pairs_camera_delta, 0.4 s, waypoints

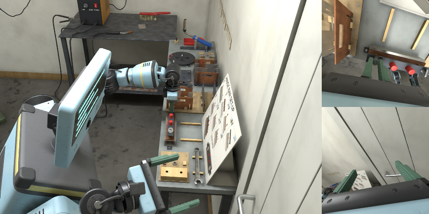R 53 173 703, 92 -18 36, 36 77 -52, 110. L 54 8 1488, -1 79 62, -4 61 -79, 16. Base. Camera 1827, 1 -79 -61

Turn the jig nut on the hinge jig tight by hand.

R: position x=+0 y=+0 z=+0 | L: position x=+0 y=+1 z=-1 rotation rx=-0.6 ry=+39.4 rz=+30.7 grip=-16 | base forward=+0 left=+0 turn_left=+0.0
